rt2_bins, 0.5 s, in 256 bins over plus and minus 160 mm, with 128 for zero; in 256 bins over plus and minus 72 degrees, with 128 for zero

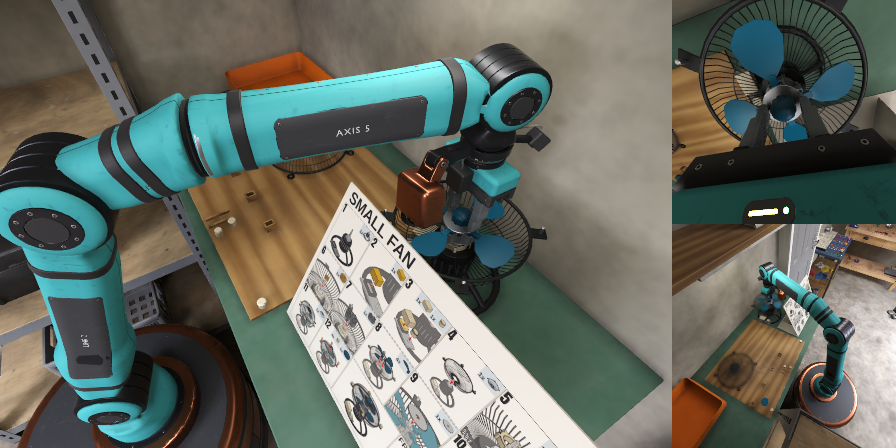R 768 -261 181, 0 0 -100, -7 -100 0, 43. Base. Camera 385 -523 637, 31 59 -74, 86 -51 -5

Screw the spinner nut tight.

0 128 128 128 128 129 226 156 128 128 128
